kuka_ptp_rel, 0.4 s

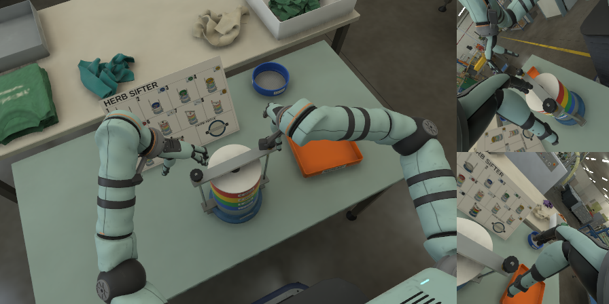R joints 88 45 -48 103 107 -135 125, 538 -106 369, 0 0 -100, 98 -20 0, 81, tips 13 -10 103, 18 89 104, 3 90 105. L joints 80 39 -26 69 146 -133 -1, 541 132 372, -2 1 -100, 15 99 1, 81, tips 13 10 103, 18 -89 104, 3 -89 105. Torso joints 255. Base. Camera 195 158 1062, 43 -18 -89, -43 -90 -3

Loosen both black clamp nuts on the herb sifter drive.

R: PTP_REL {A1 -0.11, A2 0.01, A3 0.09, A4 -0.06, A5 -0.11, A6 0.06, A7 -0.17}
L: PTP_REL {A1 0.88, A2 -2.41, A3 -0.85, A4 -1.56, A5 0.87, A6 -0.84, A7 -2.58}
